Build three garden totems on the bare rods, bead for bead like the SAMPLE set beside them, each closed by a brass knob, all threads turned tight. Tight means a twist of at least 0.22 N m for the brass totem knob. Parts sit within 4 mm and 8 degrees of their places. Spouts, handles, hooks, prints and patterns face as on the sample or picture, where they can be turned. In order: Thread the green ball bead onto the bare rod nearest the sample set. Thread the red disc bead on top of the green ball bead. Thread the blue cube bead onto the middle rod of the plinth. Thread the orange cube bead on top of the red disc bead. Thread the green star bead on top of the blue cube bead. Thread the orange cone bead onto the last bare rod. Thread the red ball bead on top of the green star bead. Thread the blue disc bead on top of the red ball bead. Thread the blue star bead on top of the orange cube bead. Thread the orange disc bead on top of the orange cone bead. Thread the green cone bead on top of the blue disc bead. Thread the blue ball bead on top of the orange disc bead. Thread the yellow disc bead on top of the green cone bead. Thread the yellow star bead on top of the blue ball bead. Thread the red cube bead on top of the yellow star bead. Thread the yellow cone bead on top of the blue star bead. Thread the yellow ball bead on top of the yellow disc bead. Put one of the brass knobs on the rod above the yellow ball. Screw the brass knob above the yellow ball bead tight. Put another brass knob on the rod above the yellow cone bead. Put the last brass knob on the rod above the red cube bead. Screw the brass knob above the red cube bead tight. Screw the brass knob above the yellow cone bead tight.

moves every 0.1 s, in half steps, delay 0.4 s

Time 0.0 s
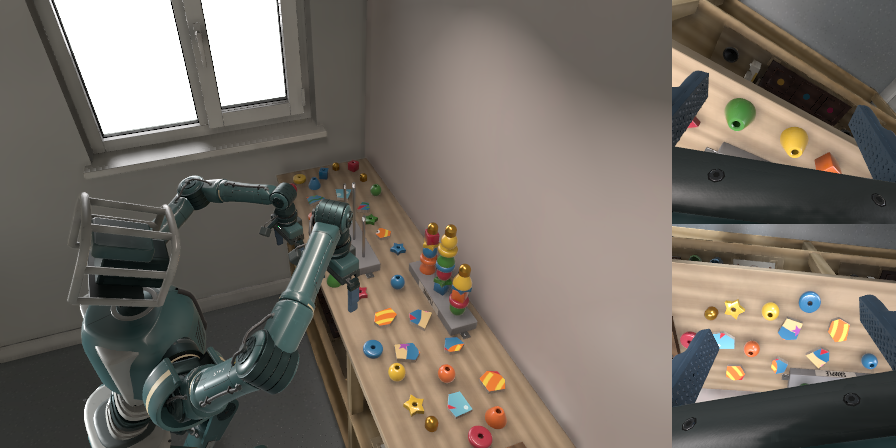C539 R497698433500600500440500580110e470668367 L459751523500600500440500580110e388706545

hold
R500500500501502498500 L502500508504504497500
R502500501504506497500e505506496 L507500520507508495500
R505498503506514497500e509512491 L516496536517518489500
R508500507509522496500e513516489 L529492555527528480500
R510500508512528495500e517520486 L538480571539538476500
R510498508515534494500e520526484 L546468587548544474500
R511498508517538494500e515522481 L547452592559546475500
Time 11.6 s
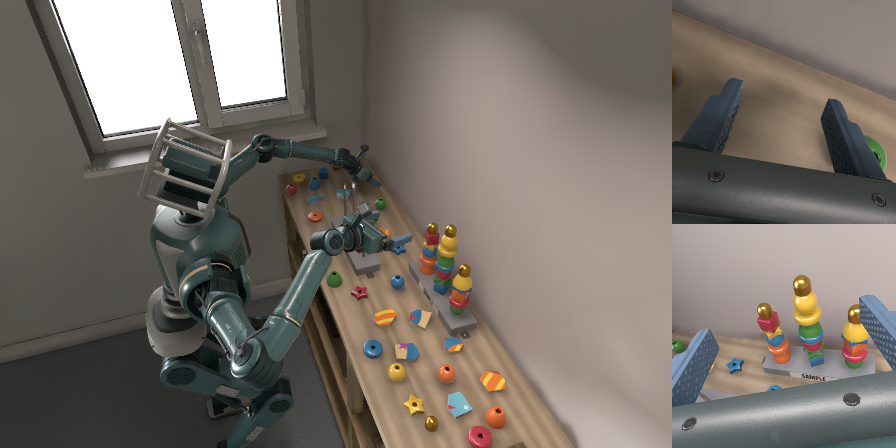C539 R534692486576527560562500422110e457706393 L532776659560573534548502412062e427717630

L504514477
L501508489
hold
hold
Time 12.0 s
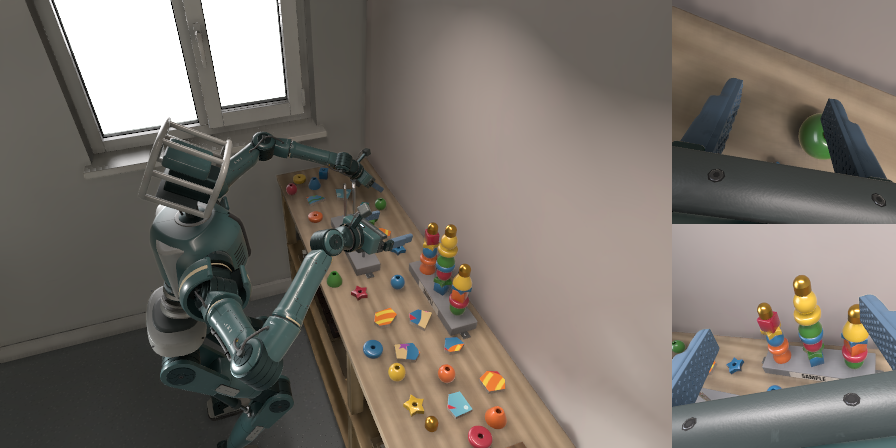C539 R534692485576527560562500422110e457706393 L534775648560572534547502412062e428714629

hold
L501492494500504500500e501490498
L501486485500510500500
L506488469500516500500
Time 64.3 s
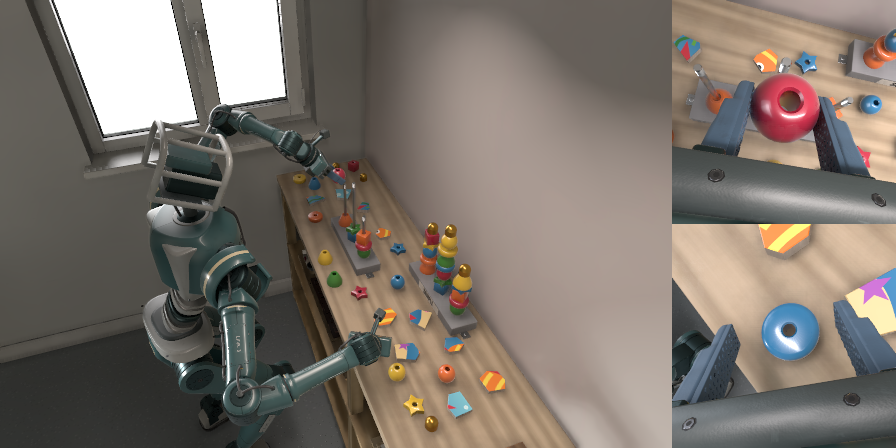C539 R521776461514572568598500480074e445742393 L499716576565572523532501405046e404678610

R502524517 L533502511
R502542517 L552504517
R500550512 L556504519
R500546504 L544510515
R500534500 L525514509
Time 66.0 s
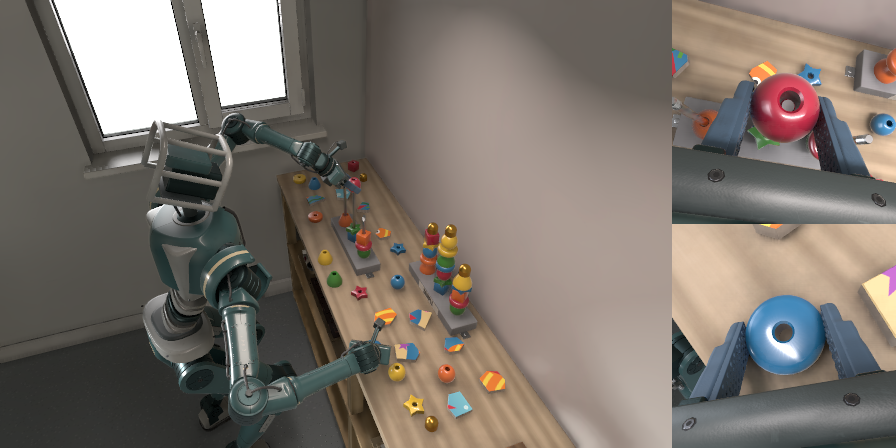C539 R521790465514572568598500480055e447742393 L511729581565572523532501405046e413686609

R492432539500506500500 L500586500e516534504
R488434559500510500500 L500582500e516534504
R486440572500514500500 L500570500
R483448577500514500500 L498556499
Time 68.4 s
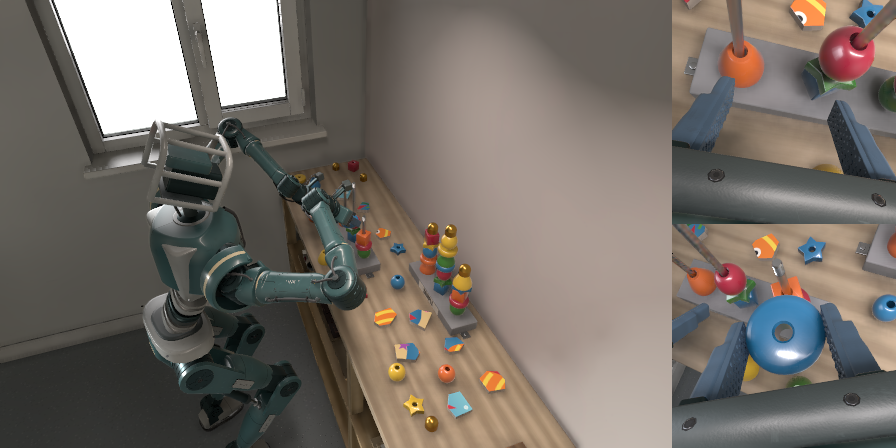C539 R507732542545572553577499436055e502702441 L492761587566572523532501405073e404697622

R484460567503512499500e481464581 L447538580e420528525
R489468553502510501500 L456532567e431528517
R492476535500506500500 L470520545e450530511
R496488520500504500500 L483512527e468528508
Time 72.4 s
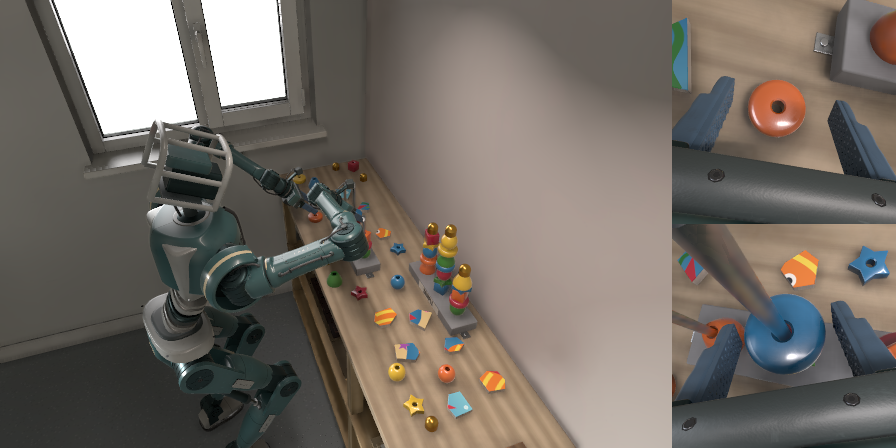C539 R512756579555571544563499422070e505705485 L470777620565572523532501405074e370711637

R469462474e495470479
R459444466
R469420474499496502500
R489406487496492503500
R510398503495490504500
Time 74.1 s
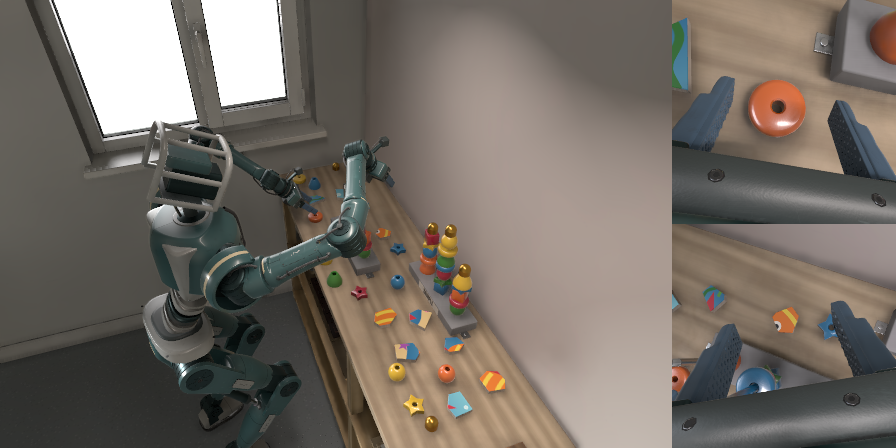C539 R535720577539578548578499437070e503696479 L470777620565572523532501405074e370711637

R521608491495488502500
R519608490495488502500
R518606492496488503500
R518602492496488503500
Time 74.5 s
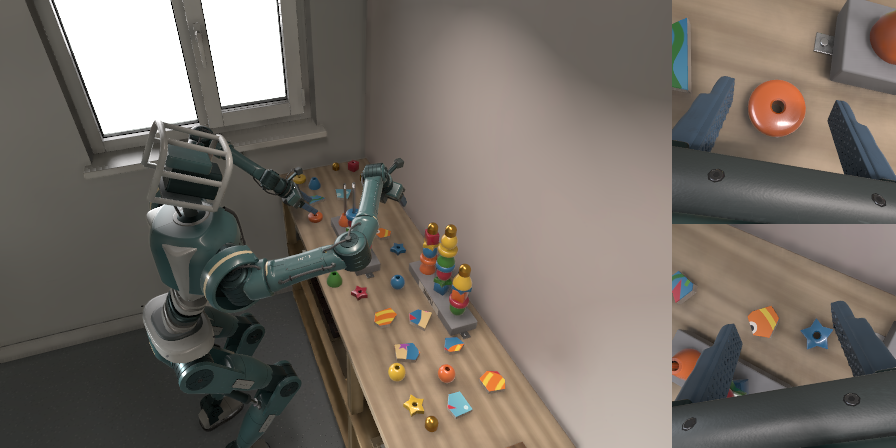C539 R544738576534580549583499444070e507706477 L470777620565572523532501405074e370711637

R518592492496490503500
R513568493497492501500e502528505
R508542498e500512504
R503518499500498500500
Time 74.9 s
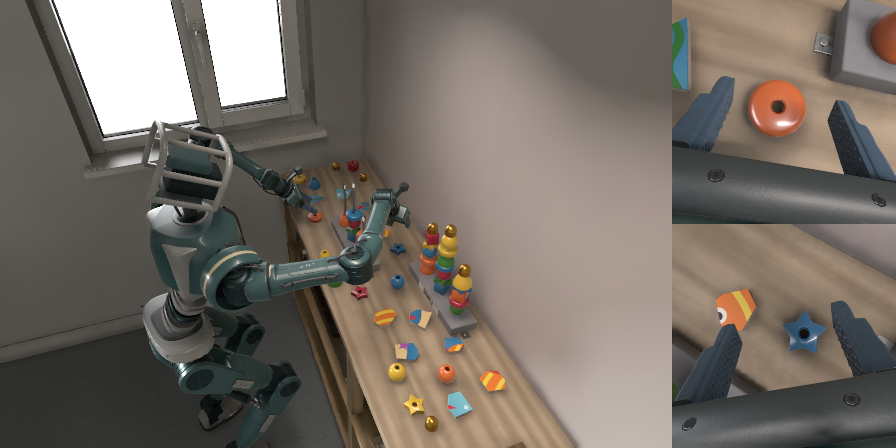C539 R548760574528583549587499451070e509718476 L470777620565572523532501405074e370711637

hold
R500500500
hold
R500500500
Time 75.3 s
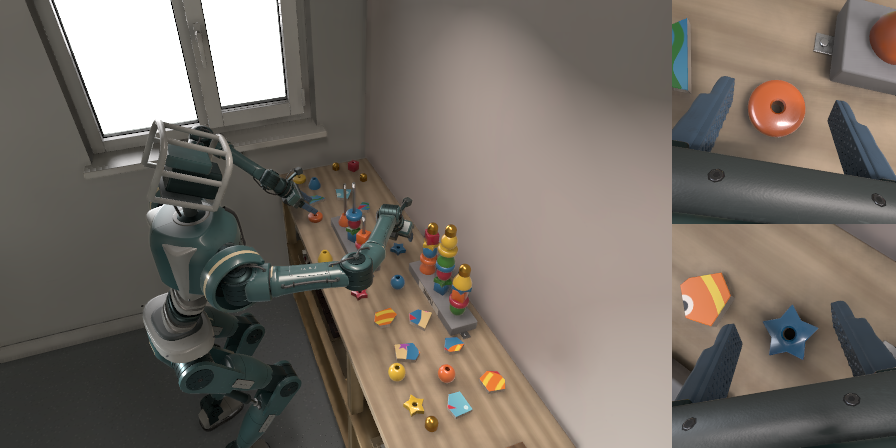C539 R551775573524584549590499457070e509724477 L470777620565572523532501405074e370711637

hold
R500504500 L504504502
R500512500 L511510504
R500528500 L516526504
R500544500 L516544504
R500550500 L510552503
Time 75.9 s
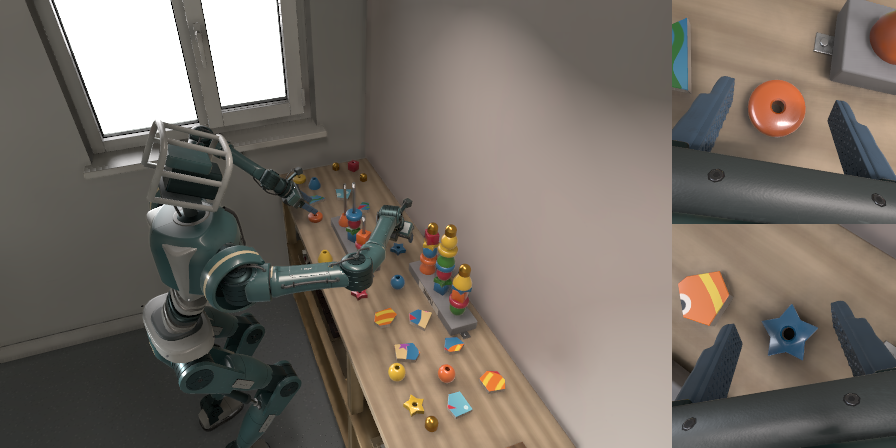C539 R551776573524584549590499457070e509724477 L470777620565572523532501405074e370711637

R502542501 L505544503
R500530500 L502532501
R501522498 L500522500
R500514500500500500460 L501514498500500500460e507502499
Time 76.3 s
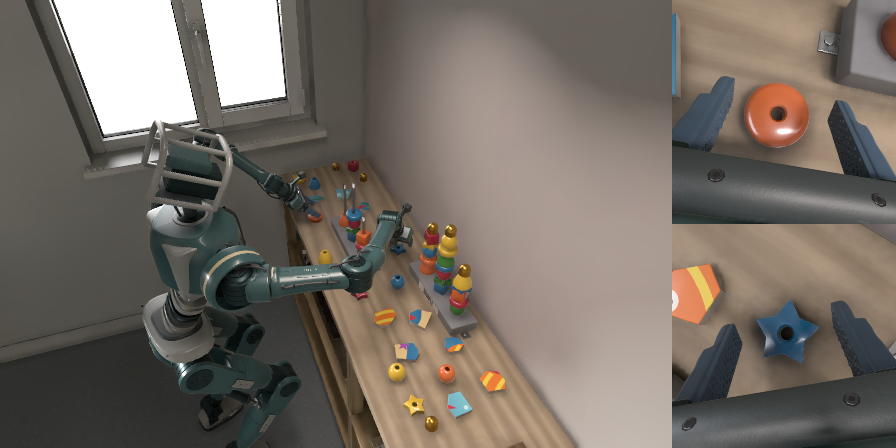C539 R551783573524584549590499457070e509727477 L473784621565572523532501405074e374714637

R500508500498500499460 L501508498500500500460
R500504500500500500460 L500504500502500501460
R500502500500500500460 L497502501502500501460
R500500500500500500490 L497502501500500500490
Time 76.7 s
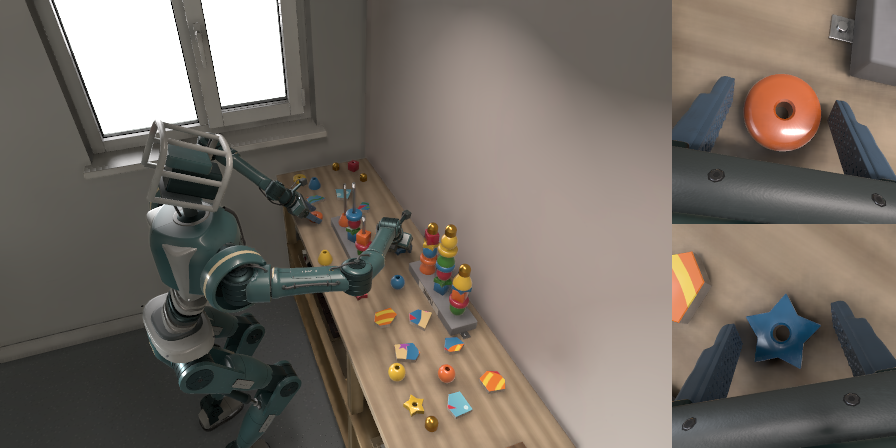C539 R551789573524584549590499457070e509730478 L473790621565572523532501405074e375719638

R500500500500500500490 L500502500500500500490
R500494500500500500490 L500498500499500502490
R500482500 L500490500
R500458500 L500476500
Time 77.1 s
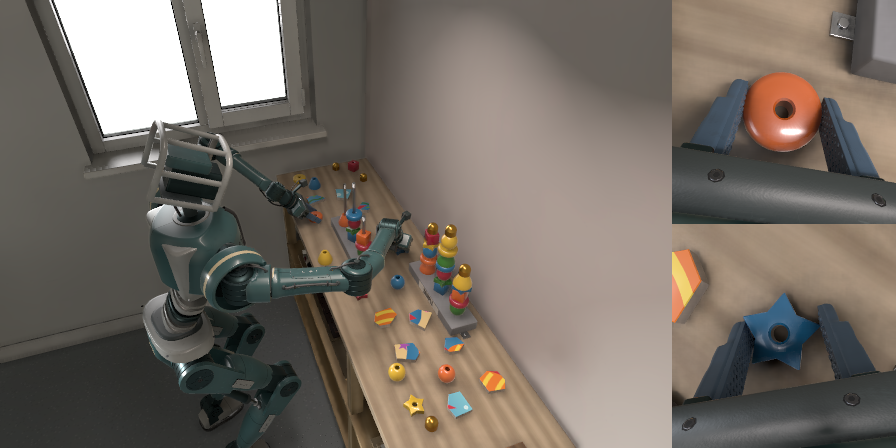C539 R551790573524584549590499457051e509731478 L473791621565572523532502405055e376718637

R497432496 L500460500
R492410493500502500500 L505444496
R486400492500504500500 L510432490501502498500e499460493
R482396488500504500500 L514426483501504498500e503452490
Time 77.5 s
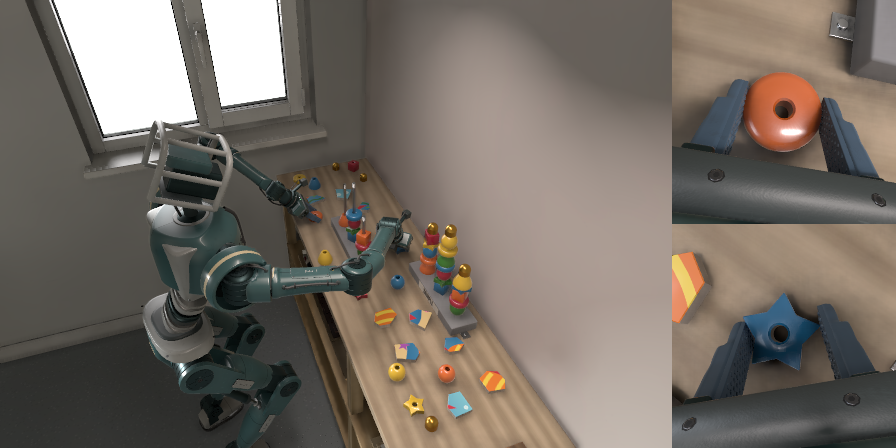C539 R551787573524584549590499457051e509730478 L473790621565573523532501405054e376718637

R479396484499504502500 L518426476500504500500
R479394484499504502500 L523426471500504500500
R478396486500506500500 L525428471500506500500
R471398482500506500500e492448482 L525430471500506500500
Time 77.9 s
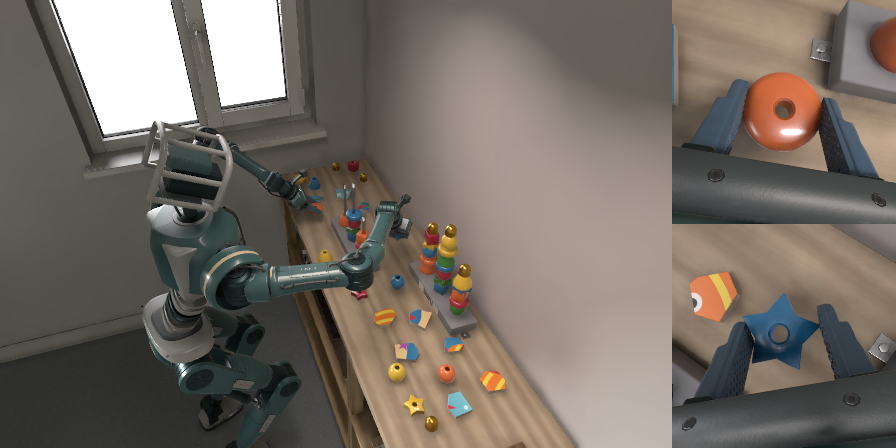C539 R550772572525584548590499456051e510722475 L474780620565572522531501405054e375712637

R463402475500504500500e490448476 L526428469500506500500
R452414467500504500500 L525428468500506500500
R438434455500504500500 L525430468500506500500
R424456447500504500500 L526430469e521462479
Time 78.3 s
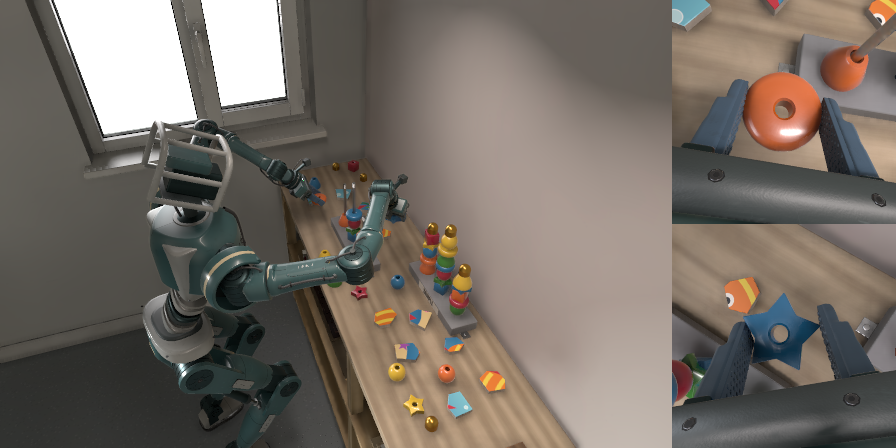C539 R544747568527584547588499452051e509713471 L479763614566572520527501404054e377704634

R418480441499504502500 L526430469501504498500e521462478
R418500441499504502500 L524436470501506498500e518468480
R422512443499504502500 L520446477
R436514455 L516460484500502500500
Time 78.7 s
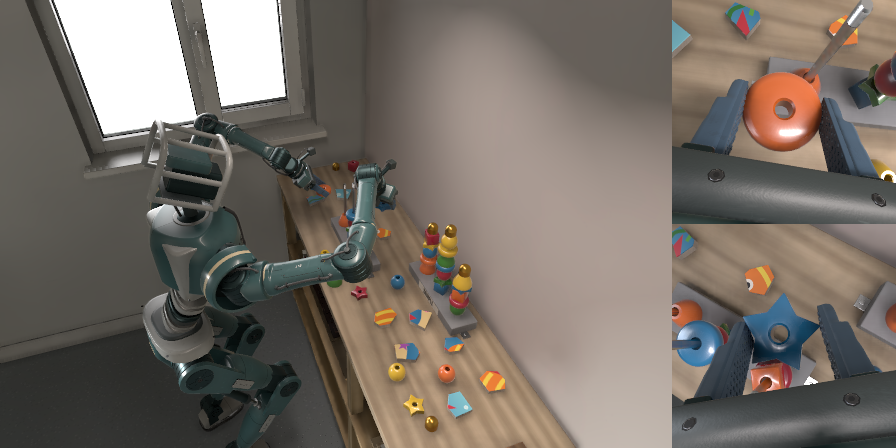C539 R535732562528584547586499450051e507703464 L484750608567573517524501403054e381696631

R456512469499502502500 L511474488500502500500
R476508485 L506486494
R489504494 L501494498
R498502499500500500500
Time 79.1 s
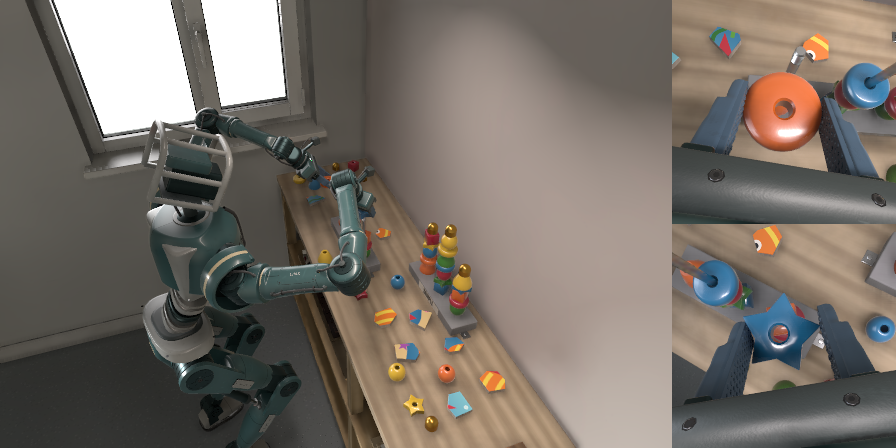C539 R516731549530584546585499447051e505702452 L489736602567572515521501402054e385689627

hold
hold
R508500511 L514500503
R519500524 L530500507
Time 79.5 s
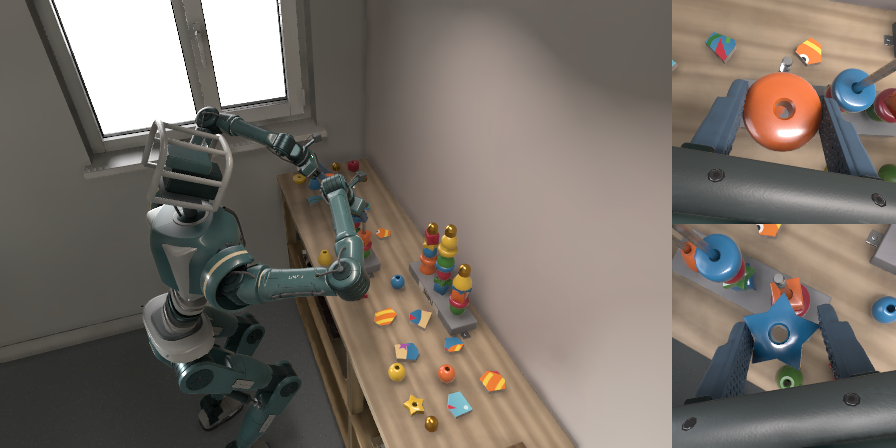C539 R512732546530584545584499446051e504703448 L490733601567572515520501402054e386688626

R530504541 L551504512
R535508549e506494540 L561506513
R527512538 L552510510
R514516519 L529514505
R503518506 L511516501
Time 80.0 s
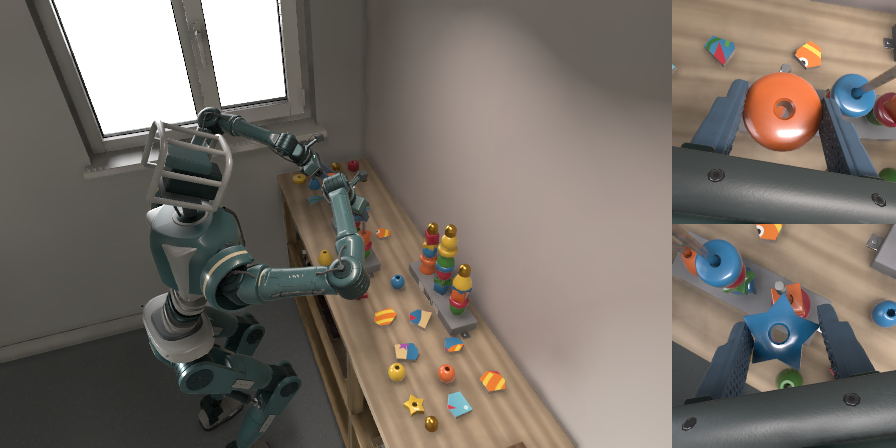C539 R513732547530584545584499446051e505702450 L492733601567572515520501402054e388688625

R501520503 L502520501
R500522500 L499520502
R500524500 L500522500e502502501
R500530500 L500528500e504504500
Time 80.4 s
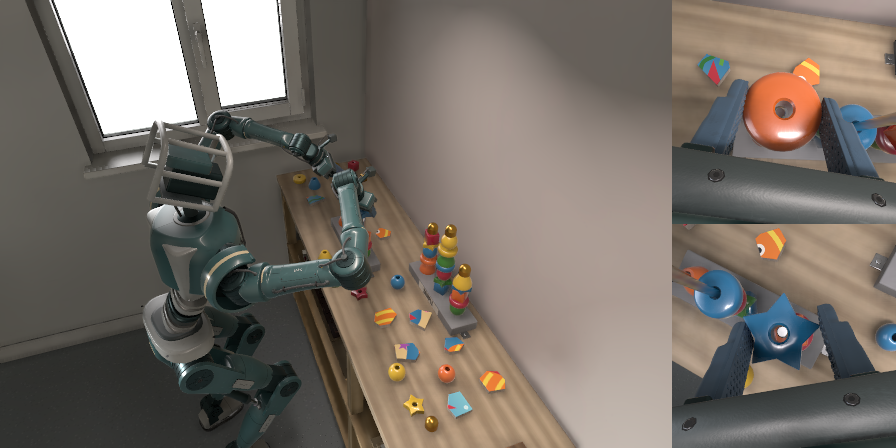C539 R519735555530584545584499446051e506702457 L503736603567573515520501402054e397691623

R501538498 L500536500e503510504
R500548500 L500548500e506518506
R500552500 L499558502e508522507
R498548499 L500572500e512528507
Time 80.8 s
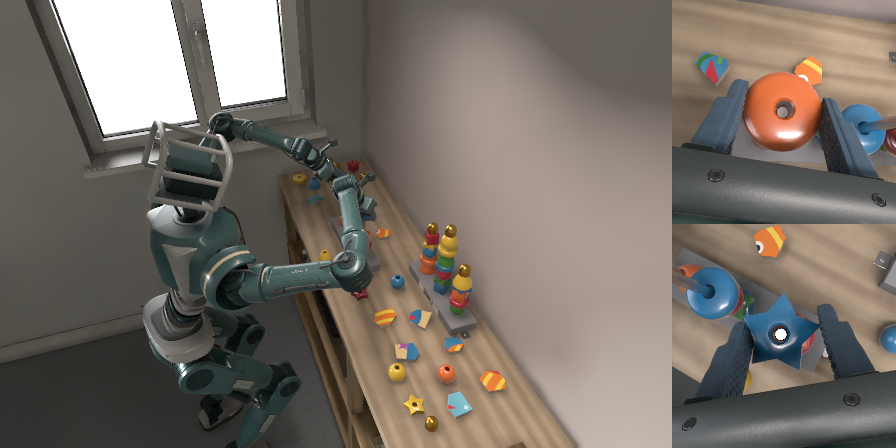C539 R519739556530584545584499446051e506704457 L504740604567572515520501402054e397692623

R498536499 L500582500e514534508
R500524500 L498580499e514536508
R500516500500500500520 L498572499e512534507
R500508500 L499554497
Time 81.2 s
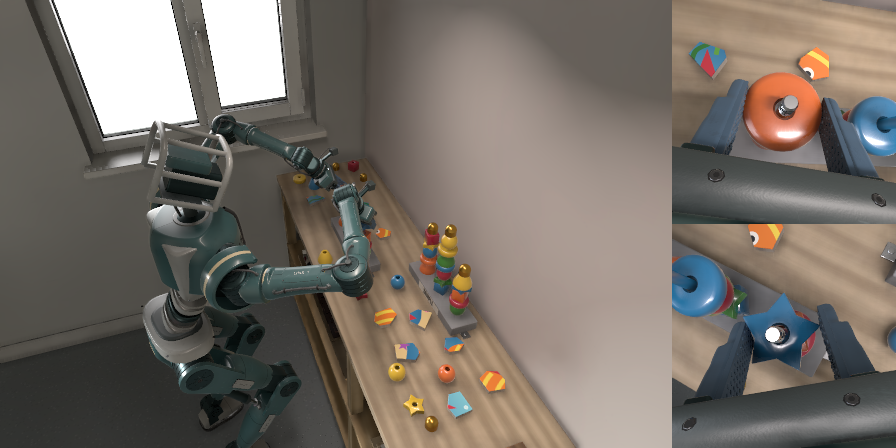C539 R520749556530584545584499446051e507708456 L504749604567572515520501402054e399695624

L500538500
L500524500
L500514500500500500515
L500506500
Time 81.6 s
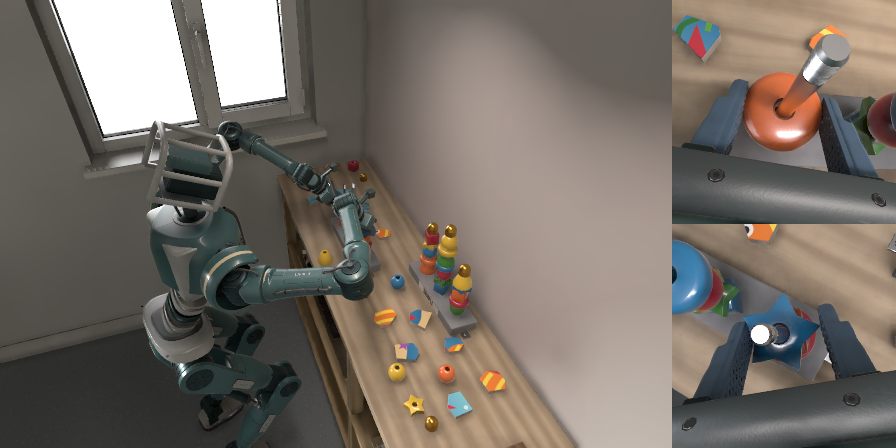C539 R520754556530584545584499446056e508710456 L504766603568572515520501402054e402702626

hold
hold
hold
hold
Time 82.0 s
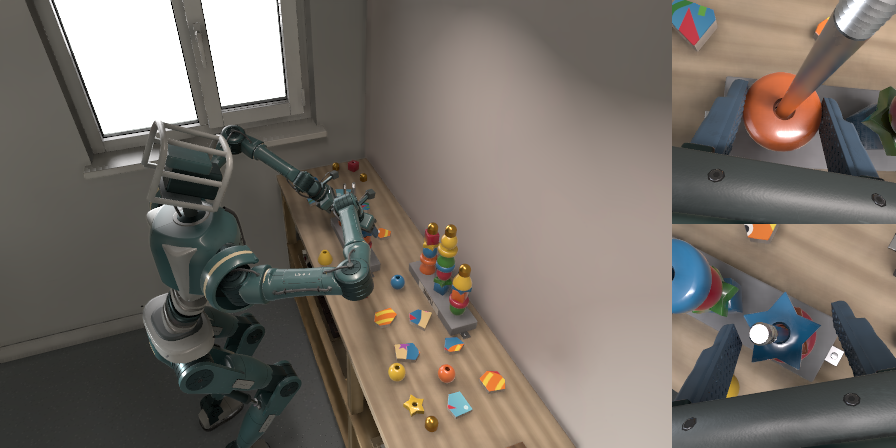C539 R520755556530584545584499446071e508710456 L504772603568572515520501402056e403706626

R495492493 L490492497
R489482483 L478480495
R480466466 L458464489
R476458453 L446456482e456468510
R478468445503506499500 L451464457500504500500e471470502
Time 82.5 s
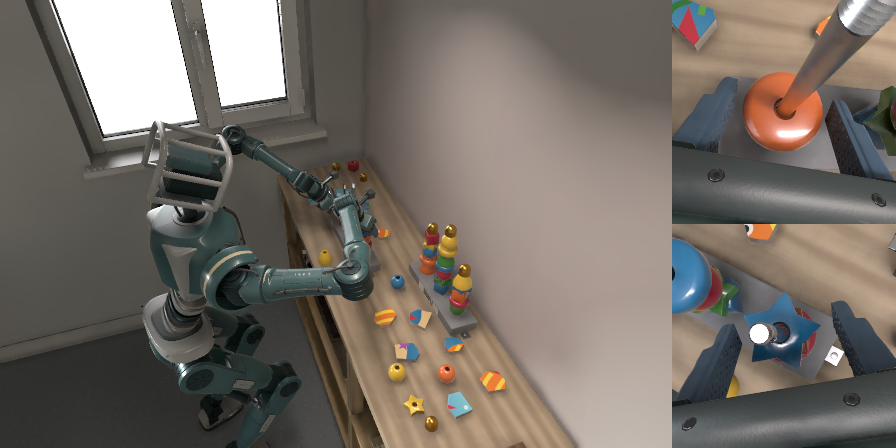C539 R519755556530584545584499446071e508710456 L503772603568572515520501402069e403706626

R490492440504512497491 L463482430500506500500e499480493
R509524439505522496500 L480504407499508502500e529492484
R523544442505530496500 L493518396499510502500e550500475
R537556450507534495500 L501526391500510500500e562506470
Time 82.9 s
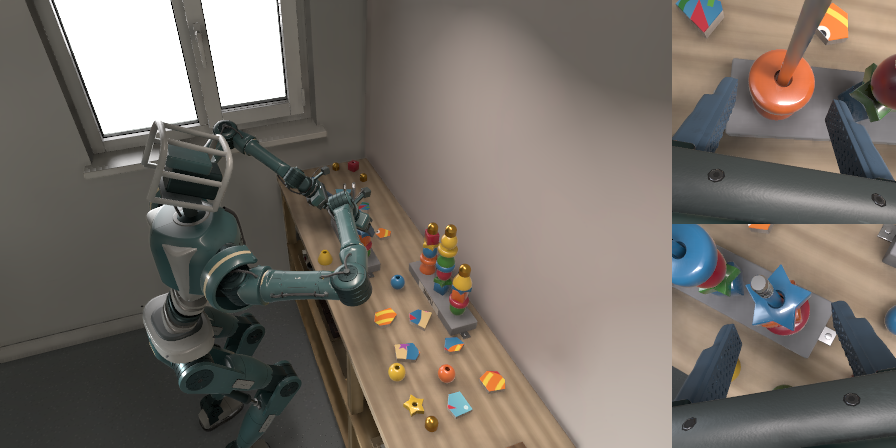C539 R515748548530584546584499446071e506709450 L495764600568572515520501402069e397702628

R545558459506534494500 L501528391500512500500e568512464
R555556466506534494500 L501528391500512500500e569514458
R560554474507534492500 L501528391500510500500e570516452
R564554478505534491500 L501528391500510500500e571520445
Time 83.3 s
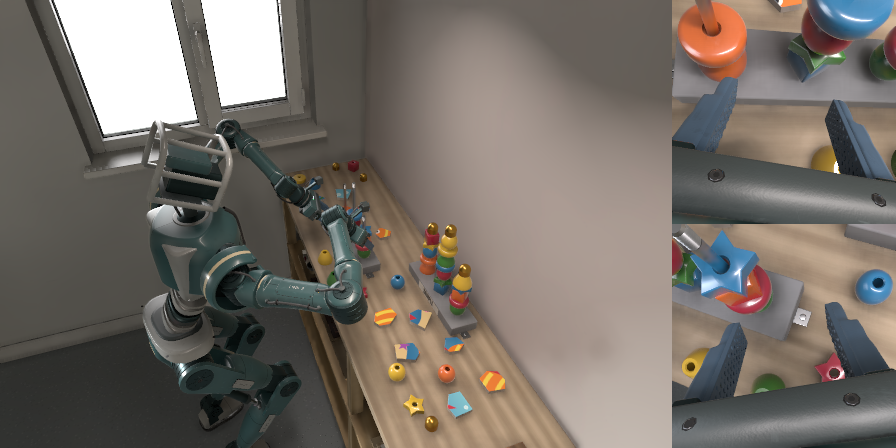C539 R516752537539581543575499434062e503711439 L491765584568572511515501401069e401699625

R566550484505534491500 L502528392500512500500e566518443
R564546487504532493500 L501526398500512500500e561520440
R559540489504528493500 L501524407500510500500e552520442
R543528492501520494500 L501516432e537516457
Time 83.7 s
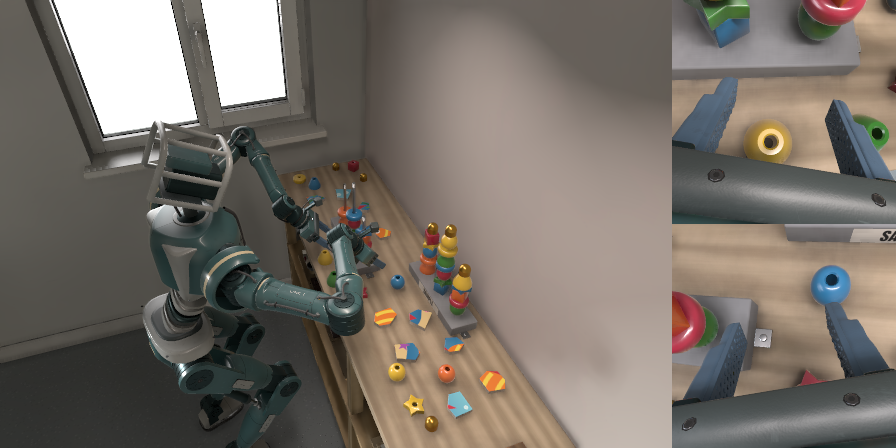C539 R529765529554577535555500416062e502717435 L491771558569572505506501400069e415702616

R525518496500512496500 L501510457498504499500e522510473
R512508500501506498500 L502504480
hold
hold
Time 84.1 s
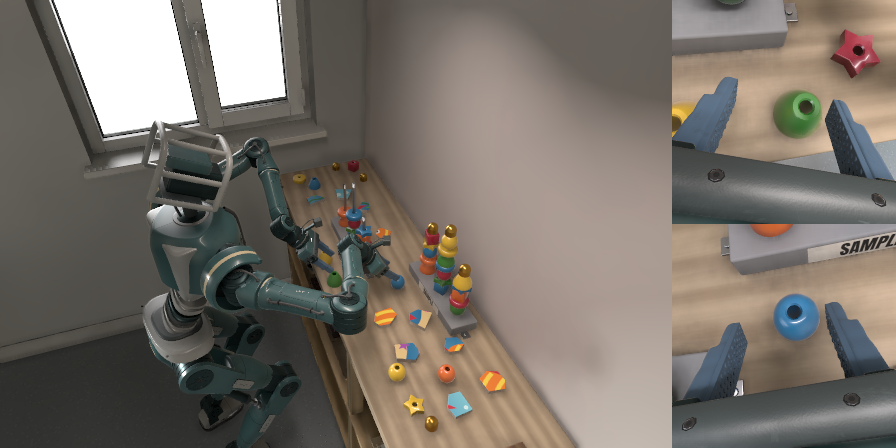C539 R542774526564573524535500406062e504721439 L491776537569572500499501400069e428706604

L499500502
hold
hold
hold
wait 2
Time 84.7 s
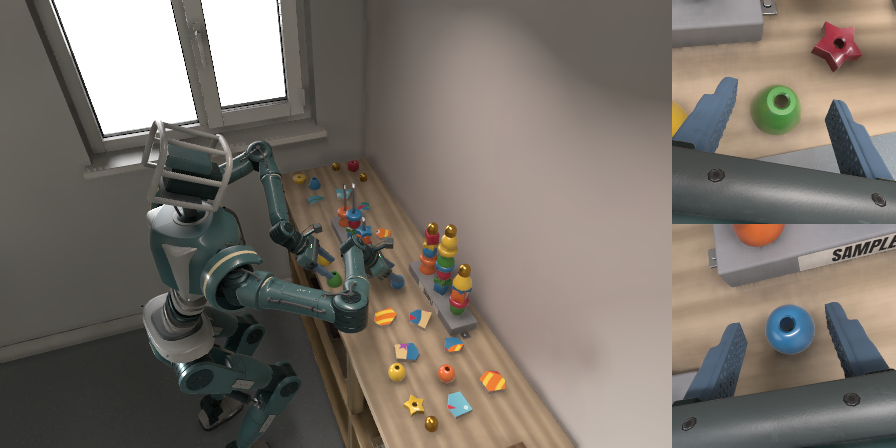C539 R544776526566572521531499405062e505722440 L491777534570572499498501400069e431708600

L507506499
L516516500
L519536499
L514550499
L507550499
L503538499
L500526500e505514496
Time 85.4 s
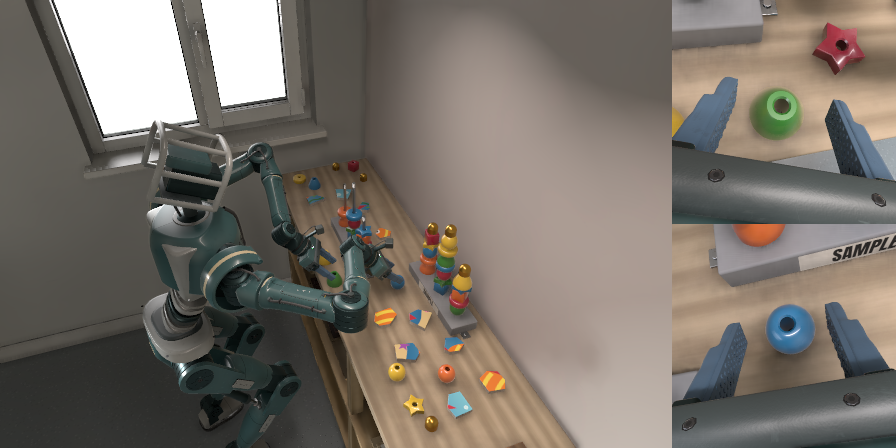C539 R544775526566572521531499405062e505722440 L493779534570572499498501400069e431709599

L500518500500500500460e504502493
R498500499 L500512500502500501460e503500495
L500506500499500502460e501504498
L500502500499500502460e500502500
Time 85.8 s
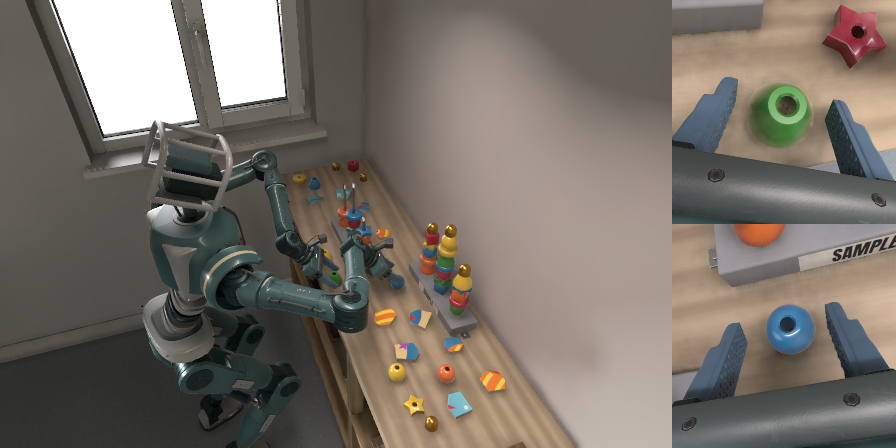C539 R544775526566572521531499405062e505722440 L494789533570572499498501400069e433716598

L500500500500500500490e500500500
L500502500500500500490e501502498
L500498500500500500490e500500500
L500488500
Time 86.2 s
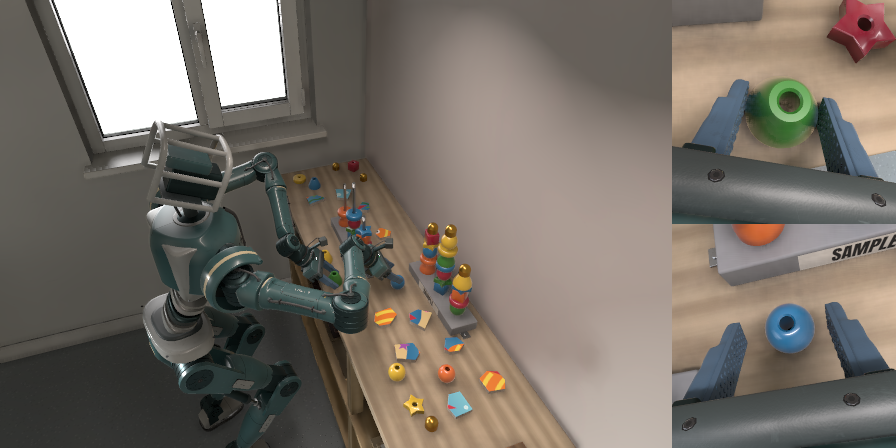C539 R544775526566572521531499405062e505722440 L494791533569572499497501400053e434717597

L499470502
L501440507
L502414517500498500500e478440515
L506400535500492500500e469434524
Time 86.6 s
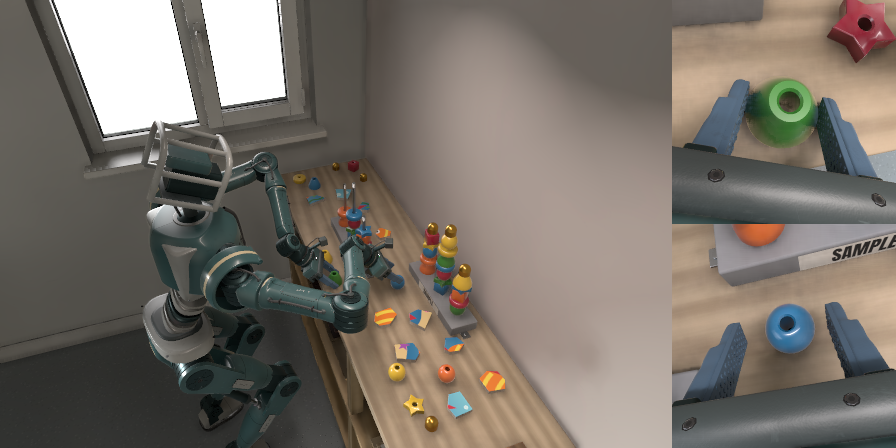C539 R544775526566572521531499405062e505722440 L494791533569572499498501400053e434717597

L505400549500486500500e462436527
L507402558500484500500e458440527
L507404561500486500500e454444525
L508404564501486498500e454452525
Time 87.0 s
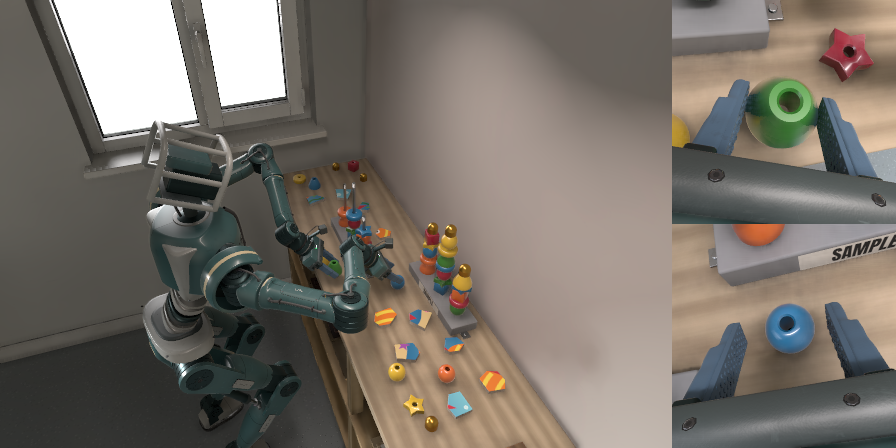C539 R544776526566572521531499405062e505722440 L495780535569572499498501400053e431710600

L510406565501484498500e455456523
L510406565500484500500e455458519
L508406564500484500500
L507404566500484500500
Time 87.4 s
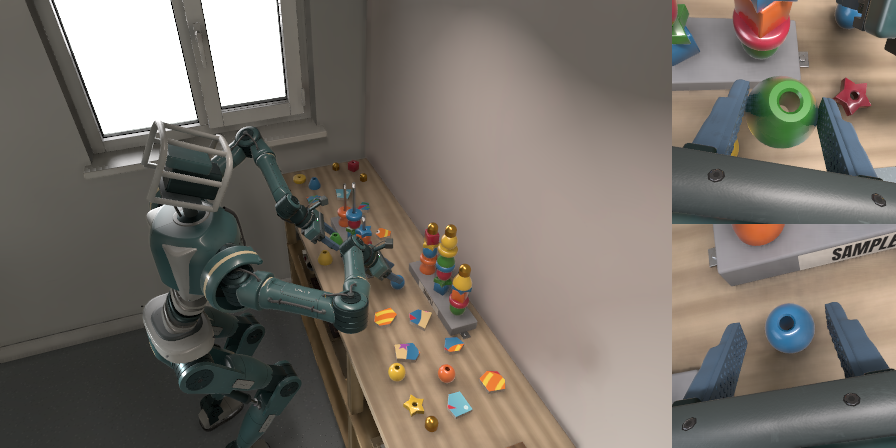C539 R544776526566572521531499405062e505722440 L496757548569573507509501400053e423697605

L508406564500486500500
L507410561500486500500
L506418556501486498500
L505438541501490498500
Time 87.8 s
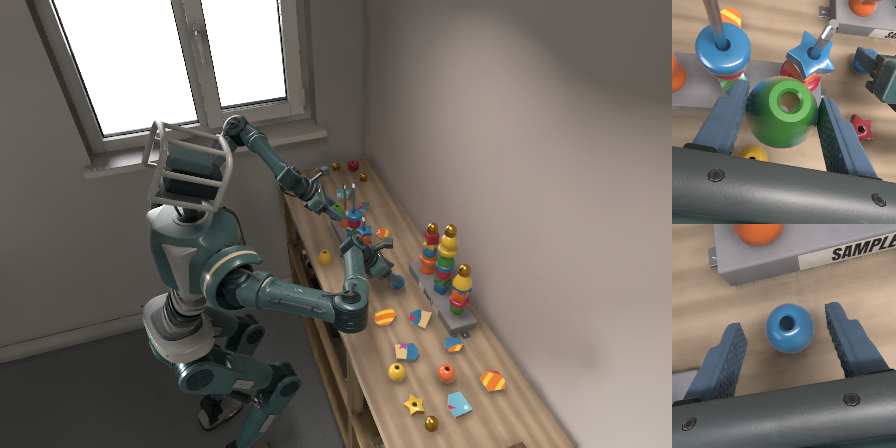C539 R544776526566572521531499405062e505722440 L498737562567572515521501402053e413688610

L504462525500494500500
L502482513
hold
hold
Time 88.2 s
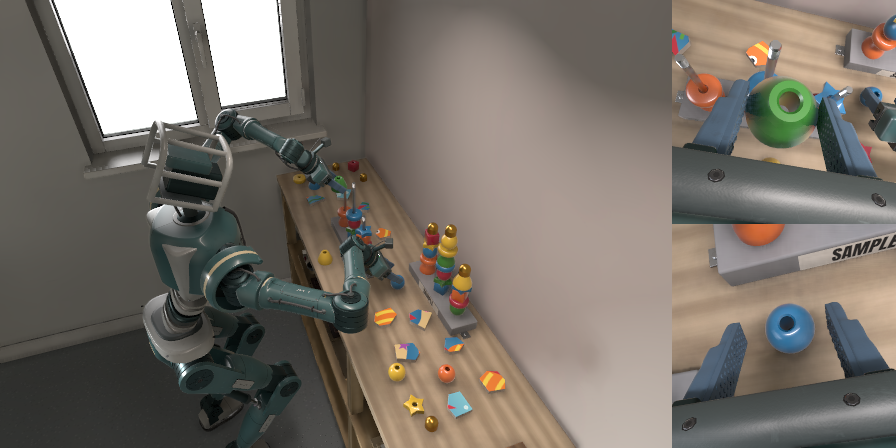C539 R544775526566572521531499405062e505722440 L500719574566572521530501405053e407684611

hold
hold
R507506504 L512500502
R515516506 L527502508
R518536505 L546504516
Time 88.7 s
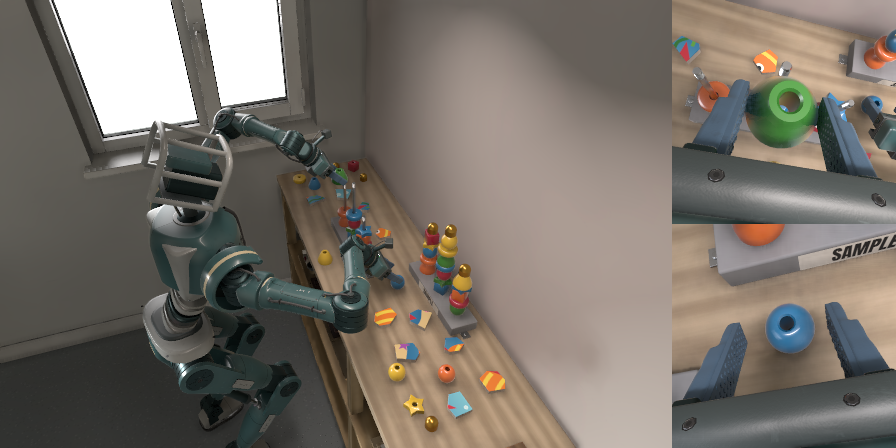C539 R544775526566572521531499405062e505722440 L500716577565573522532501405053e406682611

R514550503 L554506518501500498500e528508483
R508548502 L544510515
R502538501 L526514507
R499526502 L510516503
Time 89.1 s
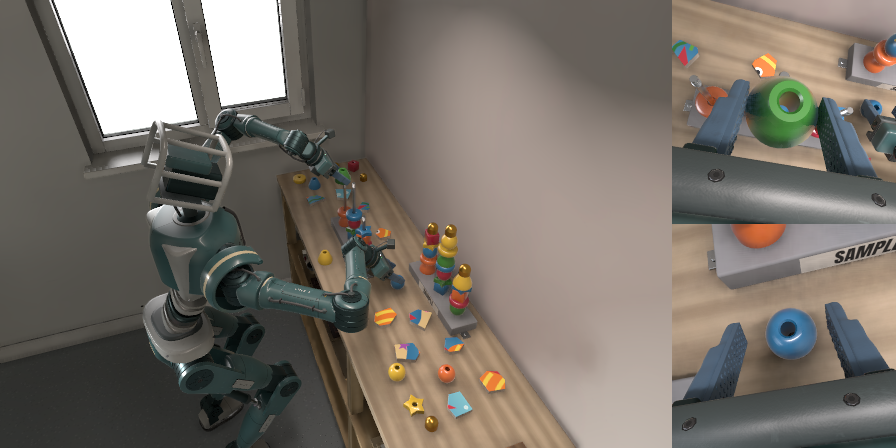C539 R546778526566572521531499405062e505722441 L504716578565573522532501405053e408683611

R500518500500500500460 L504516502
R500512500500500500460 L500520500
R500508500500500500460 L499522502
R500502500500500500460 L499526502
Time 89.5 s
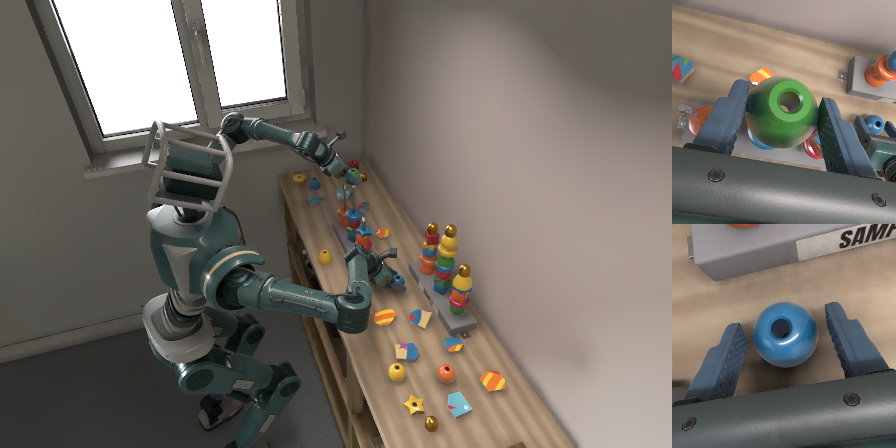C539 R547786527566572521531499405062e506726443 L511719580565572522532501405053e412685608

R498500499500500500490 L500532500
R498500499500500500490 L499542497
R500500500500500500490 L498550499
R500494500 L500566500
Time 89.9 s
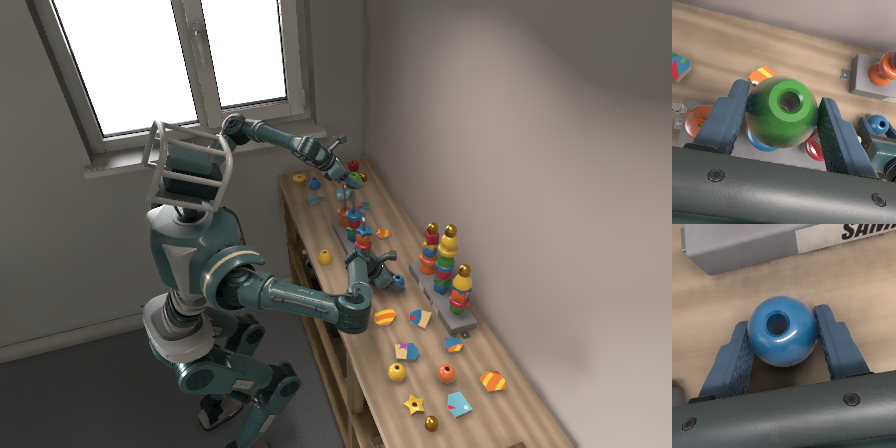C539 R547789527566572521531499405047e506727444 L512723581566572523532501405053e413687609

R500486500e500490500 L500576500
R502472501e499482497 L500574500
R498460499 L498562499
R487448499 L498548499
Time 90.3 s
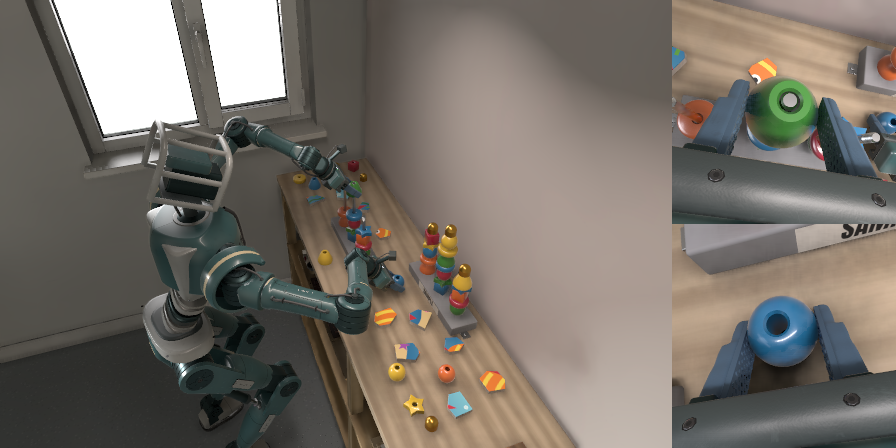C539 R547789527566572521531499405046e506728444 L512733580566572523532501405053e414690611

R473442499 L498536499
R458444497 L500520500
R449448497 L500514500500500500515
R442456498 L500506500
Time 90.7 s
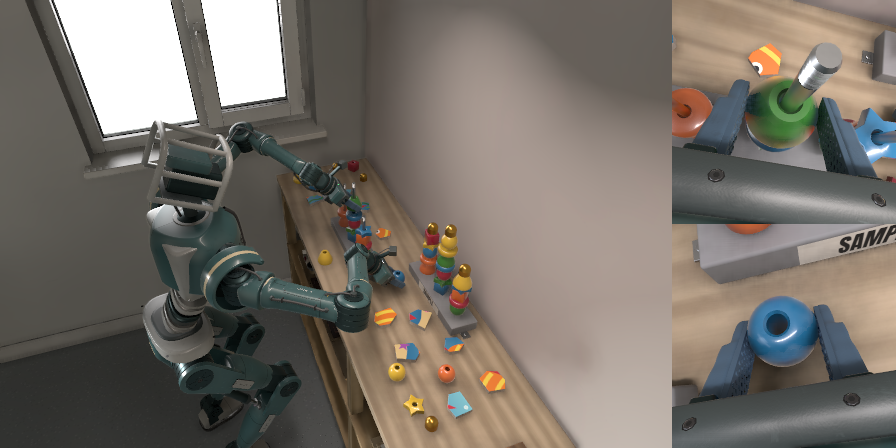C539 R547783527566572521531499405046e506725443 L512747580565572523532501405053e416696612

R436458499e500482504
R435462498e501480507
R436462499e501478510 L497498501
R437464502e503482520 L490492497
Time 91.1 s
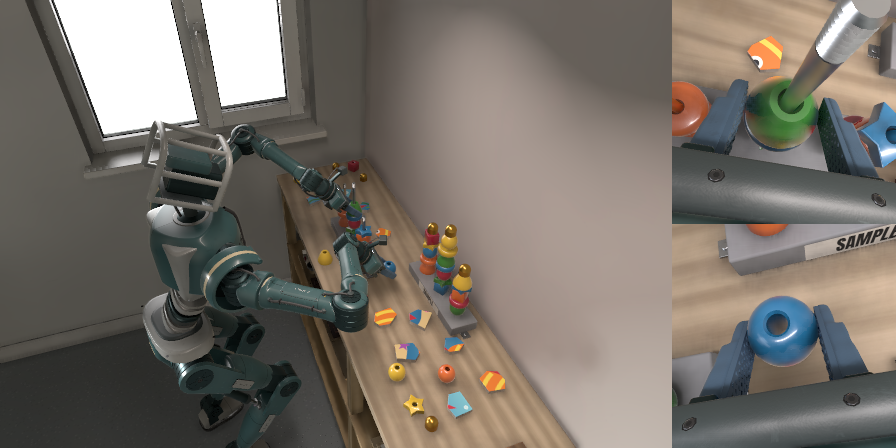C539 R539773526566572522532499405046e505721441 L512752580566572523532501405055e417699613

R436462508e505478528 L479480493e489480499
R438462516e507474541 L461464488
R441462525e509470550 L447456489
R447464535 L439466512500496500500
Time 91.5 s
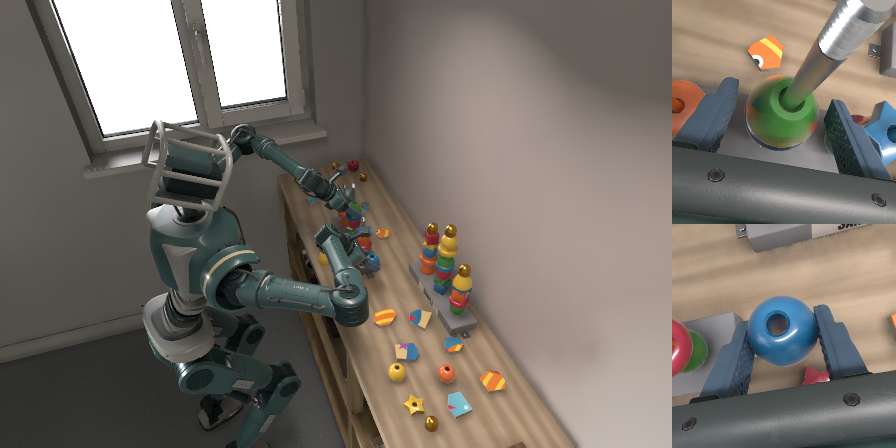C539 R526765526566572522532499405046e505717442 L511752580566572522532501405068e417699613

R453464545 L440484542500490500506
R459468553 L444506572499482502500
R465470559 L449522588499478502500e445508538
R473472565 L453532598502478501500e445514538
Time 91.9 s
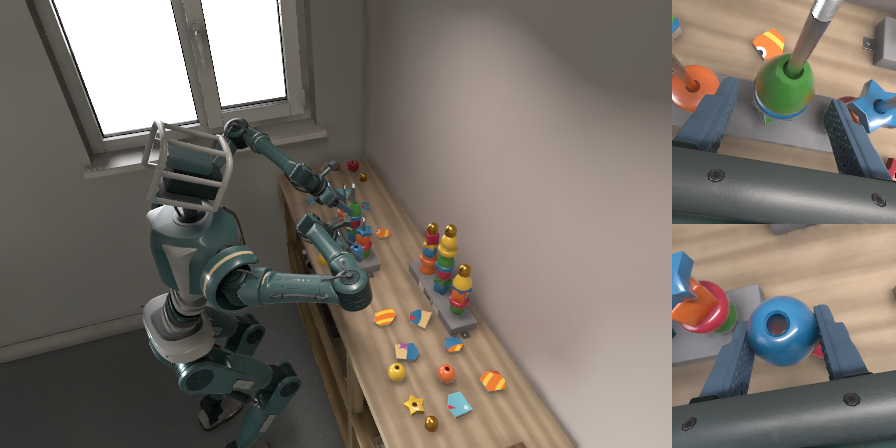C539 R511756530566572522531499405046e507712449 L503744578566572523532501405068e412693614

R479474568 L455532598500478500500e447518535
R482476570 L457534599500478500500e448522533
R485478569 L457534599500478500500
R485478569 L455532598500476500500
